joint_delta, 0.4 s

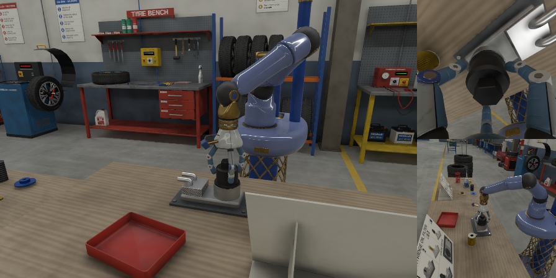R joints -42 55 -65 107 59 60 105, 507 -27 113, 0 0 -100, -90 -44 0, 78, tips 0 -49 146, 40 23 146, -39 23 147. Torso joints 593. Camera 1265 181 475, -90 -32 -30, -34 94 -1

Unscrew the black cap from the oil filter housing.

R497500491499499507476484t500509500i491495500m509495499 T501
